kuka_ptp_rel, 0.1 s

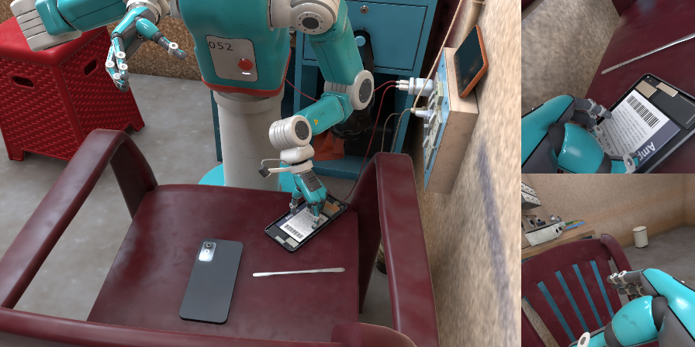R joints 113 30 -65 122 -143 90 -34, 444 6 825, 57 74 -36, 78 -62 -3, 63, tips 10 -8 81, 14 69 82, 3 70 83, -8 70 80, -19 69 68. L joints -4 22 -18 128 -24 -84 87, 295 181 437, 17 -11 -98, -55 -83 0, 28, tips 10 -5 82, 10 -57 83, 4 -29 49, -6 -26 44, -14 -26 39. Torso joints 18. Camera 904 251 1110, -72 -18 -68, -23 97 -1

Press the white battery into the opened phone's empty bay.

R: PTP_REL {A1 0.02, A2 0.01, A3 0.02, A4 0.08, A5 0.02, A6 0.07, A7 0.03}
L: PTP_REL {A1 -0.02, A2 0.06, A3 0.13, A4 0.89, A5 0.15, A6 -0.73, A7 -0.41}
L: GRIP(34.4)
L: SET_thumb({thumb_x 0.2, thumb_y 2.8, thumb_z -0.9})
L: SET_index({index_x 0.2, index_y -3.3, index_z -0.1})
